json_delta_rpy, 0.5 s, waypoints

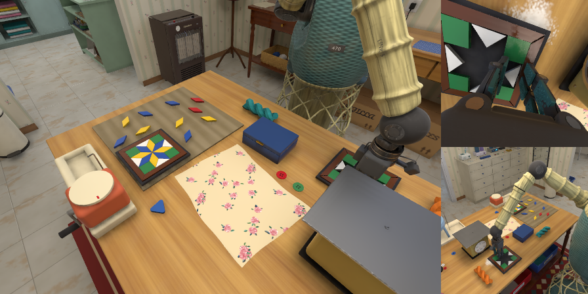R 689 152 36, 0 0 -100, 91 -40 0, 33. Base. Camera 1185 -66 577, -64 -29 -71, -40 92 -1

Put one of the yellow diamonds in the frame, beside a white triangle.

{"arm": {"position": {"x": -4.4, "y": -17.3, "z": 29.5}, "rotation": {"roll": -0.1, "pitch": -0.1, "yaw": -0.2}, "grip": 0.32}, "base": {"forward": 0.2, "left": 0.0, "turn_left": 0.0}}
